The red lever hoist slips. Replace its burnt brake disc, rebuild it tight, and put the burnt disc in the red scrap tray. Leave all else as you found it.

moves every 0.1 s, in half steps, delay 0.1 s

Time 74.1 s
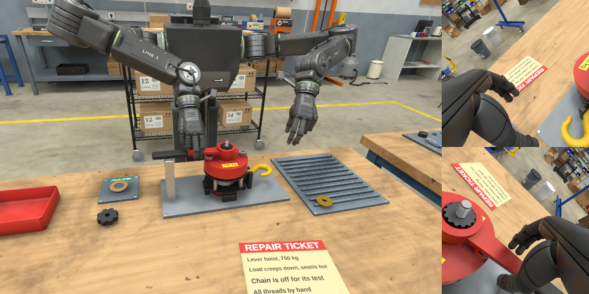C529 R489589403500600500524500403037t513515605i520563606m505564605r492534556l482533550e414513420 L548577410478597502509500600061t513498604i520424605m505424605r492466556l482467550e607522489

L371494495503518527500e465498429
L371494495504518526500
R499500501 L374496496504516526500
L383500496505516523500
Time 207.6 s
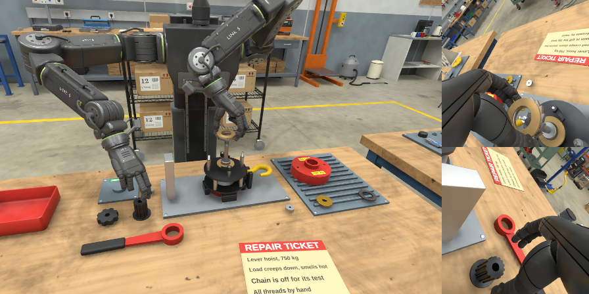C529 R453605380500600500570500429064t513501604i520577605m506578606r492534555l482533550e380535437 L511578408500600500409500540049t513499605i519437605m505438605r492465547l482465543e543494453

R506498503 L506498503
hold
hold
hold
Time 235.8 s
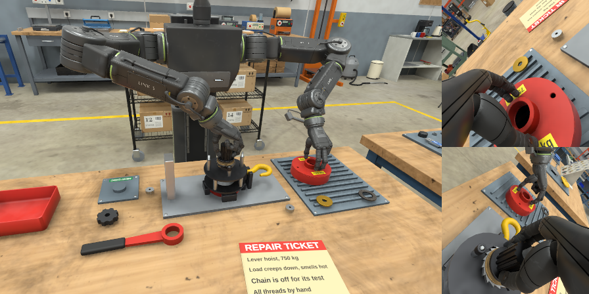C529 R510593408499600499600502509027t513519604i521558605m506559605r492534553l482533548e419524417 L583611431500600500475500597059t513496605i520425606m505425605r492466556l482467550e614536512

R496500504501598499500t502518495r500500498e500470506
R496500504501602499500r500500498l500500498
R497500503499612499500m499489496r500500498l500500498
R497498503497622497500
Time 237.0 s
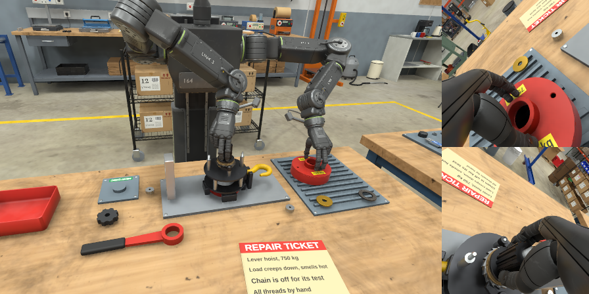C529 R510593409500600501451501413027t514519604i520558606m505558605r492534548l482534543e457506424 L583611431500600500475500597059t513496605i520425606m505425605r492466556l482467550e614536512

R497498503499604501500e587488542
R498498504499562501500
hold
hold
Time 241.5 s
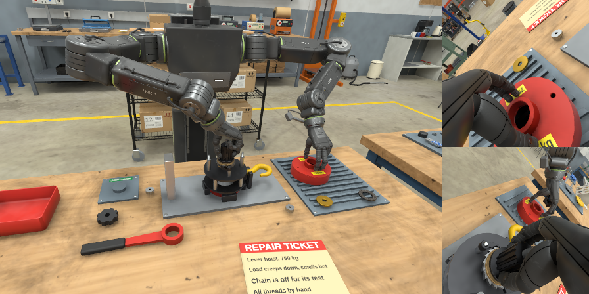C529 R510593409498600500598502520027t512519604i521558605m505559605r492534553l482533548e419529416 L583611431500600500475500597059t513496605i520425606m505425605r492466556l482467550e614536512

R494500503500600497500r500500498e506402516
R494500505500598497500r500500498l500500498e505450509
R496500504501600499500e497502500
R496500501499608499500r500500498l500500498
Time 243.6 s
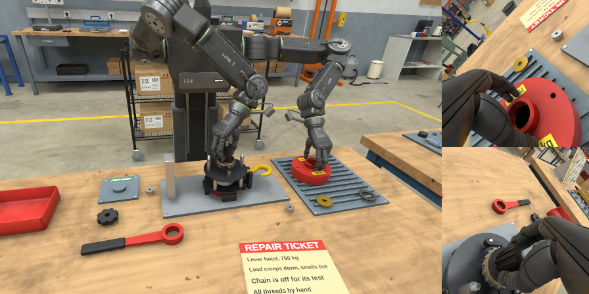C529 R510593409500600500424500435028t514518604i521558606m505559605r492536547l482535543e468504429 L583611430500600500475500597059t513496605i520425606m505425605r492466556l482467550e614536512

R499500501500494500500t500499500i499500500m500500499r500499501
R499500501500480500500i499501500m500501500e490502492
R497500503500464500500t500498500i500502500m500501500e477504486
R497500503500432500500t500498500i500502500m500502500e452508474
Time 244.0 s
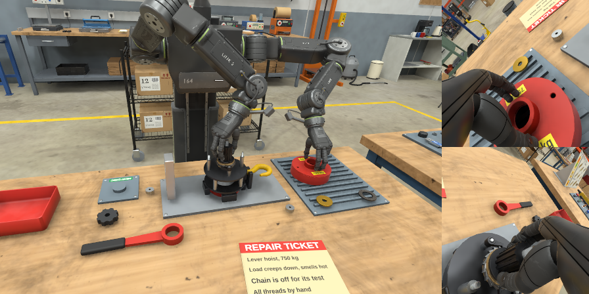C529 R510594409499600500433500426032t514516604i520561606m505560605r492535548l482535543e466504428 L583611430500600500475500597059t513496605i520425606m505425605r492466556l482467550e614536512

R499498501500404500500t500495500i500506500m500505500l500500501
R497498500500382500500t499495500i500508499m500508500r500500502l500499503
R497498503501372499500i500506499m500506500r500499505l500499502e406494474
R498498504501368499500r500499504l501498504e374526460
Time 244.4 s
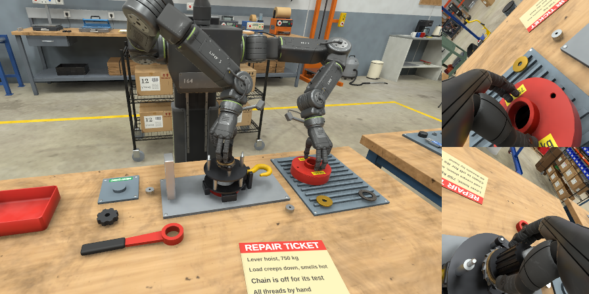C529 R510594408499600500482500402043t513511604i520568605m505567605r492535550l481534545e455503424 L583611430500600500475500597059t513496605i520425606m505425605r492466556l482467550e614536512

R497498503500368497500l500499502
R497498500500368497500r500500502
R496500501500368497500l500500501
R497500503500370500500r500500502e403520494
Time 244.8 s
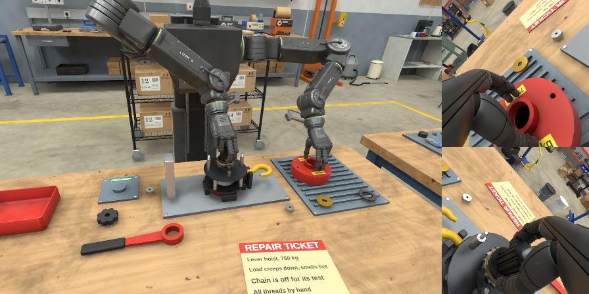C529 R510594409499600501555501416045t513511604i520568605m505568605r492534553l481533547e435507419 L583611430500600500475500597059t513496605i520425606m505425605r492466556l482467550e614536512

R496498504501372499500l501499503e418524496
R497500503501386499500r499500502e455506501
R499498499502402496500r499500503e481498503
R503498497499416496500i499499500e478532493
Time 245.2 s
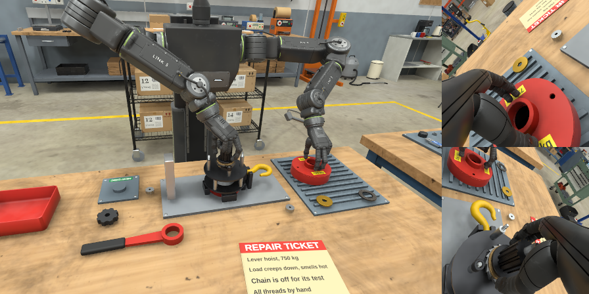C529 R509594409498600501597502475045t513511604i520568605m505568605r491534555l482532550e425509419 L583611430500600500475500597059t513496605i520425606m505425605r492466556l482467550e614536512

R506496497497416497500r500500503e454600479
R501498501499402499500
R494500503501384499500
R491500502503372497500
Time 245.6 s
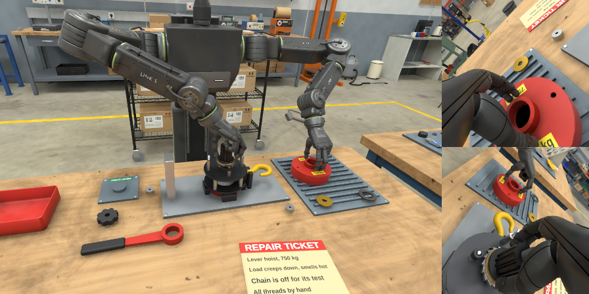C529 R510594408498600499598502521044t513511604i519567605m505568605r491534557l482532550e419526416 L583611430500600500475500597059t513496605i520425606m505425605r492466556l482467550e614536512

R496498504503382497500r500500499
R500496506503418497500
hold
hold
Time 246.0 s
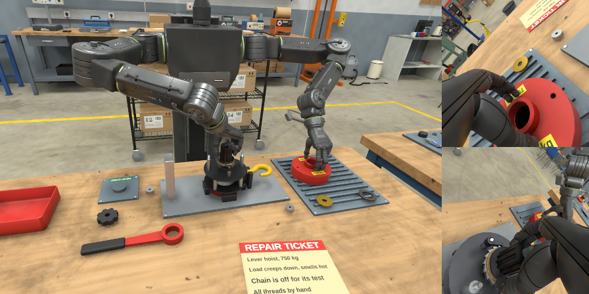C529 R510593408500600501573500568044t513511604i519567605m505568605r491534556l482532550e425537414 L583611430500600500475500597059t513496605i520425606m505425605r492466556l482467550e614536512

hold
hold
R497508503500502500500t500502500i500499500m500499500
R497516503499504499500t500505500i500495500m500495500
R497516503499506499500
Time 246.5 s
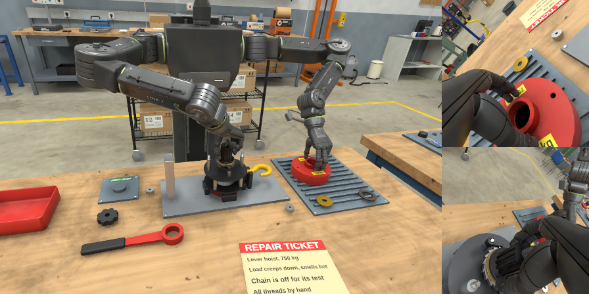C529 R510594409500600501573500568043t513511604i519567605m505567605r491534555l482532550e426537414 L583611430500600500475500597059t513496605i520425606m505425605r492466556l482467550e614536512

R496510501497508500500t500505500i500495500m500495500
R496504501499508501500i500496500m500501500
R496504501500510500500i500496500
R496506501500520500500t500505500i500495500e487492501
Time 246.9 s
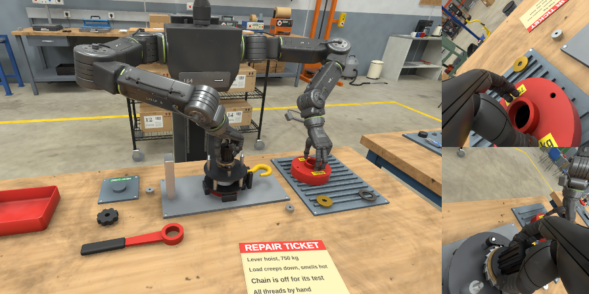C529 R510595409500600500576500565038t512514605i520563605m505565605r491534556l482532550e425537414 L583611431500600500475500597059t513496605i520425606m505425605r492466556l482467550e614536512

R496506501500538500500
R496506501499568501500i500495500
R496506501499596501500t501506500i500494500e466440510
R496506501500604500500i499494500
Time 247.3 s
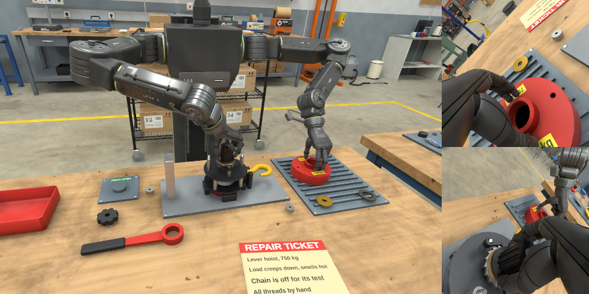C529 R510595409499600500593501537036t511515605i521562606m505566605r491534556l482532550e420532415 L583611431500600500475500597059t513496605i520425606m505425605r492466556l482467550e614536512

R496508501499602499500t501506500i499493500
R494508503501594499500t501501499e511418512
R493510504500594500500i499492499e501474504
R494510503500596500500i498491499e496524496
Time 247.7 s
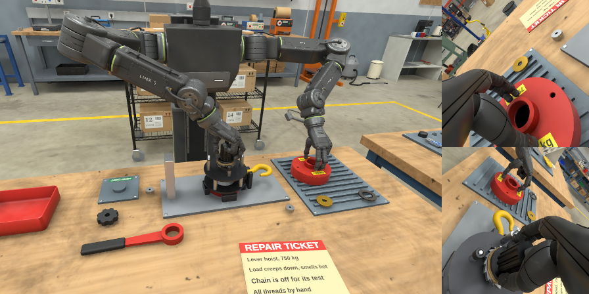C529 R510595409499600500599501488035t511516605i521562606m505566605r491534556l482532550e420519417 L583611431500600500475500597059t513496605i520425606m505425605r492466556l482467550e614536512

R494508503499608499500t501500500e505548490
R496508501497618500500t501499500e530546486
R496508501497624500500t501502500i498496499m500499500e563526486
R497510503499626501500t502516497i498488497m500492498r500500498l500501499e595496489
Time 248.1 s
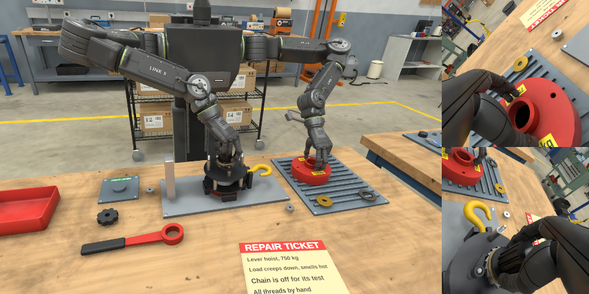C529 R510595409500600501575501434035t512516604i521561606m505566605r491534556l482532550e422525416 L583611430500600500475500597059t513496605i520425606m505425605r492466556l482467550e614536512

R497510503499626501500t503529491i497482495m500486496r500500497l501500498e625454500
R497508503500626503500t504534487i497479494m499484495e648422517
R496508504498622504500r500500497l501500498e650414531
R496508504498612504500l501500498e641426542
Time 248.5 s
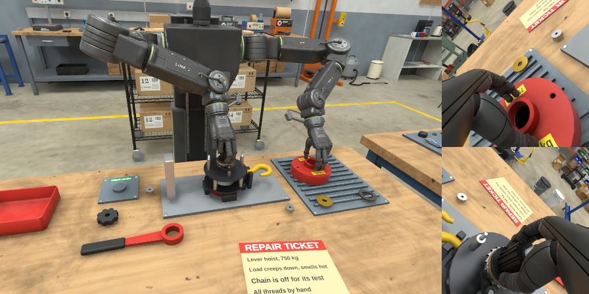C529 R510595409501600501513501401032t511518604i522561606m505564605r491534554l483532548e442515417 L583611430500600500475500597059t513496605i520425606m505425605r492466556l482467550e614536512

R496508504498600504500m500484495r500500498e621446544
R496508501500588503500r500500498l500500498e596470537
R496508501501578501500e575488529
R494508503501570501500e560496524
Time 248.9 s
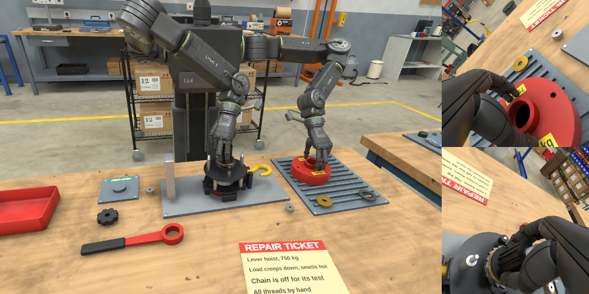C529 R510595409501600499459500409031t509519604i523560606m505565605r491534552l483533546e459508423 L583611431500600500475500597059t513496605i520425606m505425605r492466556l482467550e614536512

R496508504501562501500r500500498l500500498e554496524
R496508504501556501500e551498524
R497508503501542501500e539500519
Rt508533487r500501498l500501499
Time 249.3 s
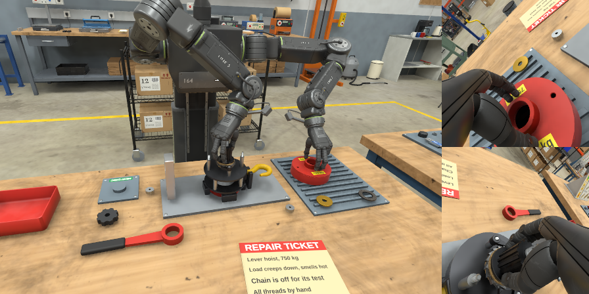C529 R510595408501600499431500428030t507519604i524559605m506564605r491535550l482533544e466506427 L583611430500600500475500597059t513496605i520425606m505425605r492466556l482467550e614536512

hold
hold
hold
Rt510531489i494482494m499485495r500500499l500501500 Lt500498500i500503500m500504500
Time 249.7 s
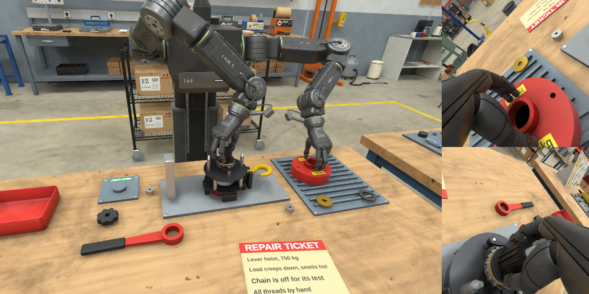C529 R510595408500600498426499433030t505519604i524559606m505564605r491536548l482534543e467506428 L583611430500600500475500597059t513496605i520425606m505425605r492466556l482467550e614536512

Rt509521494i495489497m499490497r500499501l501500501 Lt500497500i500504500m500505500
Rt507503500i496501500m500498500r500498505l500499502 Lm500505500
Rt507493501i497507500m500503500r500499504l501499505 Lt500497500i500504500m500505500
R497508503t507491501i497508500m500504500r501499506l500499504 Lt500497500i500504500m500505500
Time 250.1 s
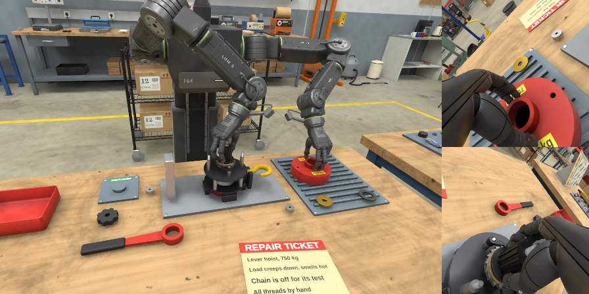C529 R510595409500600499426499433033t509518604i522561605m505565605r491534551l482533546e468506428 L583611431500600500475500597051t513494605i520429606m505430605r492466556l482467550e614536512

Rt506491500i497508500m500504500r501499505 Li500504500m500505500
Rt504492500i498508500l500500501 Lt500497500i500504500m501500500
Rt501497500i498508500m501500500r500500503l500500501 Lt500497500i500505500
Rt499501500i499505500m500499500l500500502 Li500505500m500498500
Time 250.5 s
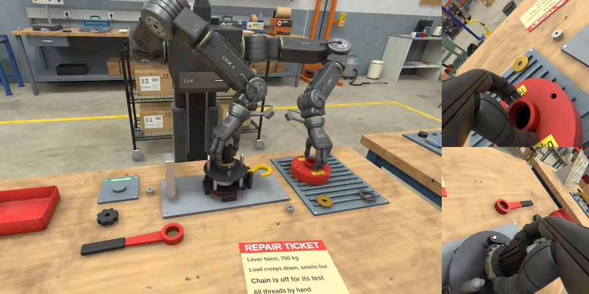C529 R510596409500600500425500433048t514509604i519570605m505568605r492533556l482533548e468506428 L583611430500600500475500597046t513491605i520434606m506432605r492466556l482467550e614536512

Ri500499500m500499500 Lt500499500i500501500m500502500
Ri501497500 Lt501490499i500504499m500506499r500500499l500500499
Rt499505500i501498500m500498500r500500499 Lt501482497i499508498m500510497r500500497l501500498
Rt500513499i500496500m500494499r500500498l501500499 Lt501479496i499511498m499510497
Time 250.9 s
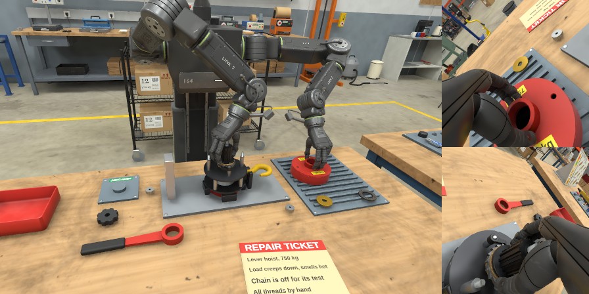C529 R510596409500600500425500434045t513511604i520569605m505568605r492534557l482533550e468506428 L583611430500600500475500597042t513489605i520435605m506434605r492466554l482467549e614536512

Rt501519497i500493500m500491498r500500497l501500498 Ll501500498
R497492500t501515498i500494500m500493499 L499494501t501478496i499512498m500512498r500500498l500500498
R496470501500494500500t501511499i500496500r500500497l501500498 L499482501r500500498l500500498e503502506
R496448501500492500500t500506500i500498500m500496500l501500498e488462514 L494466500r500500498l500500498e501504513
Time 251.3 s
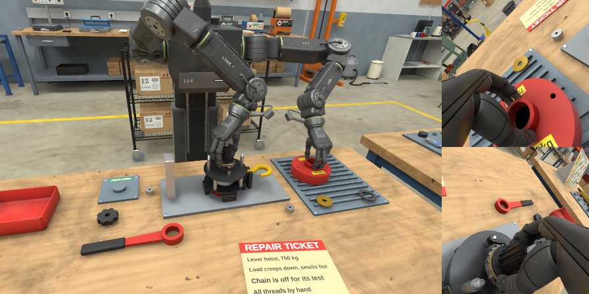C529 R510595409500600500426500433034t513518604i520565605m505565605r492534554l483533548e467505428 L583611430500600500475500597041t513489605i520435605m505435605r492466552l482467547e614536512

R497428500500492500500t500504500i500498500m500496500r500500497e486446523 L485450498
R493418501500494500500t499493500i500502500m500505501r500500502l500500502e485438528 L472438496r499500498l500500498
R482418501500488500500t499491500i500503500m500506500r500500502l500500502e469438525 L457432491
R469428499500480500500t499491500r499500503e454442518 L440432484
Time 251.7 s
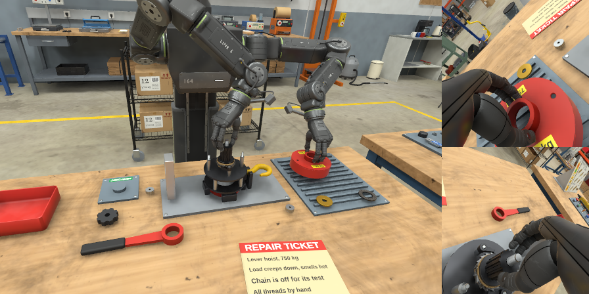C529 R508581409500600499430500429042t512512604i520566605m505567605r492534554l483533548e464496432 L579601429500600500475500597041t513489605i520436605m506435606r491466549l482467545e614535513

R451456496500470500500t500497500m500502500l500500501e444450513 L425436479r500499498l500499499
R438484494501462501500r500500501l500500501e437462506 L416440476
R429506494501456501500l500500501e431472501 L411442476
R427512494501452501500l500500501 L409442475
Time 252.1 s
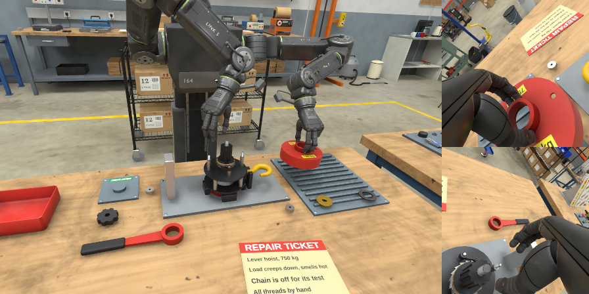C529 R500578407500600500444500417045t512510604i520567605m505568605r492534556l482533549e453488434 L567592426500600500475500597041t513489605i520436605m506435606r492465548l482466544e612531502

R427514494500452500500 L408440476e470456411
R428514495500452500500e406502483 L408440476e463452409
R427516497500452500500e395514479 L408440476t502478496r500499499l500499499e455442412
R427516497500452500500e388522481 L408442476e446428414
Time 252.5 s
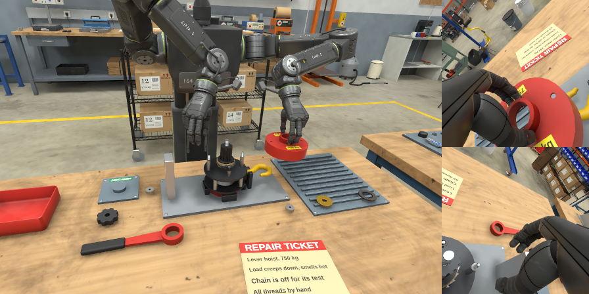C529 R487580406500600500473500404044t512510604i520567605m505567605r492534556l482533550e438487432 L550581421500600500475500597041t513489605i520436605m506435606r492465547l482465543e607523487

R425516495500452500500e380530487 L406442474e433412420
R428516495500454500500e373538491 L408442476e423402427
R428516495500454500500e363550498 L406444477e414402435
R428516495500454500500e358558507 L405448476e412416439
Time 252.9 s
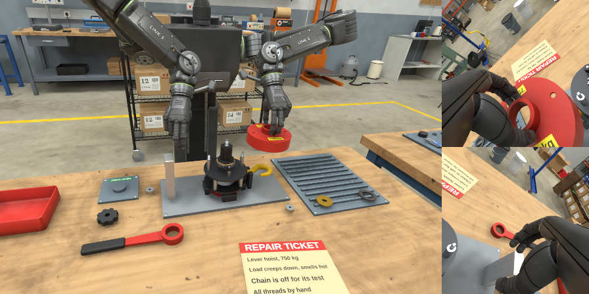C529 R477583405500600500497500400044t512510604i520567605m505567605r492534556l482533550e417493430 L537573417500600500475500597041t513489605i520436605m506435606r492464547l482465543e595508475

R427516497500452500500e356566520 L404458474e406430442
R428516495500452500500e357574533 L402468473e402440446
R429522497500452500500e359586544 L404478474e403456447
R431534495500454500500e369600552 L411486476e413474449
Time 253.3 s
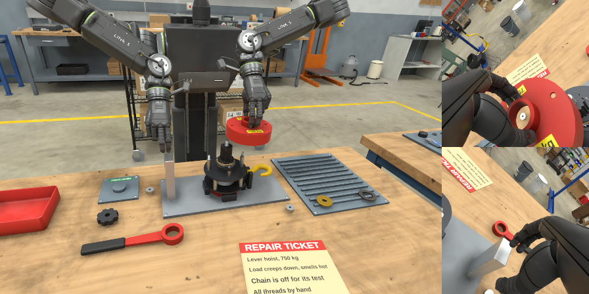C529 R465586404500600500524500403044t512510604i520567605m505567605r492534556l482533550e394504434 L521568412500600500475500597041t513489605i520436605m506435606r492464547l482465543e579497466

R432556497500454500500e381616554 L423492481e428490457
R439580496500460500500e406622548 L441496486
R456604497500470500500e444616527 L466498493
R475614499e477600505
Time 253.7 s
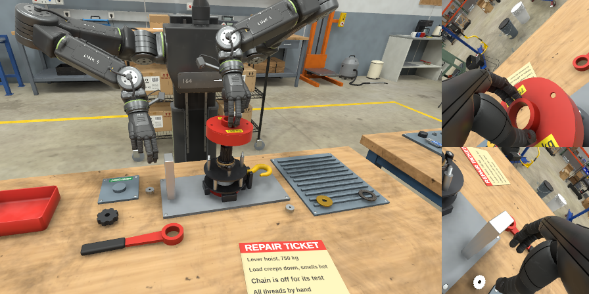C529 R455598403500600501546501411044t512510604i520567605m505567605r492534556l482533550e377523442 L510567409500600500475500597041t513489605i520436605m506435606r492464547l482465543e569495460

R490606501e495580491 L499498501
R498582504e503562489
R501548504e506538492
Re502514496
